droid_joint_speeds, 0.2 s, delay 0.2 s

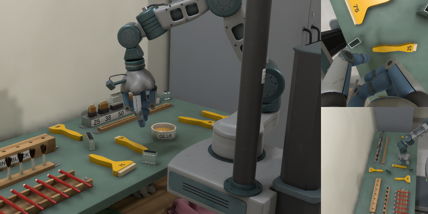R joints 81 -115 21 99 -1 68 90, 377 38 117, -13 -8 -99, 58 -82 -1, 30, tips 0 -27 158, -15 0 128, 0 22 158, 23 0 97. Torso joints 567. Base. Camera -534 1012 615, 62 -72 -33, -75 -66 2

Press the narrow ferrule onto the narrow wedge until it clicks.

[-0.29, 0.00, -0.04, 0.41, -0.12, -0.30, 0.69, 0.81, 0.000, 0.000, 0.000, 0.000, 0.000, 0.000, 0.000, 0.000, 0.000, 0.000, 0.000, 0.000, -0.008, 0.000, 0.000, 0.00]
